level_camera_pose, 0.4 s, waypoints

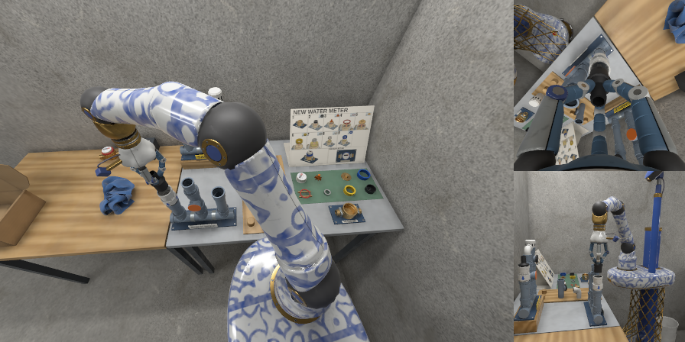R -321 480 358, 0 100 0, -40 0 92, 15, tips 0 -16 147, 12 7 147, -14 8 146. Base. Camera 796, 0 78 62, 100 0 0
R420620340500600500460500592015t500500500i500500500m500500500 B500500500

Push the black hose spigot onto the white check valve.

R420622340500600501460499592000t500516492i481487487m517488489
